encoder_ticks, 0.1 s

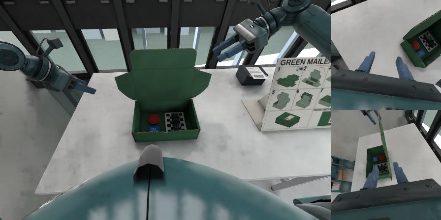R joints 78 55 -63 77 130 -83 -65, 524 -225 290, 1 82 -58, 100 -2 -1, 40. L joints 114 66 -119 108 102 -45 -8, 508 249 193, 40 -41 -82, -71 -71 1, 57. Torso joints 369. Base. Head -5 50. Camera 105 -6 512, 64 -6 -77, -9 -100 0
2941,2672,1331,2925,3525,1100,1304,40,3340,2802,693,3281,3209,1532,1953,57,369,0,0,2048,1992,2617

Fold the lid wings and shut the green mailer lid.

2941,2672,1331,2925,3525,1100,1305,40,3237,2737,784,3134,3401,1549,1656,57,369,0,0,2048,1992,2617
